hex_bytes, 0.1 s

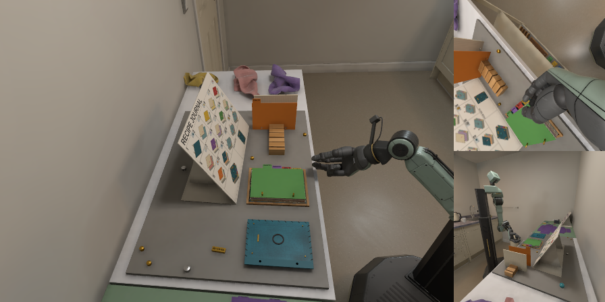R 250 735 740, -98 12 14, 17 92 36, 10, tips 19 42 149, 31 71 150, 8 71 150, -13 48 79. Base. Camera 817, -6 67 74, 100 8 0

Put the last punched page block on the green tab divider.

8D28548097F681371FE90800800800800800800800800800800800800800800800
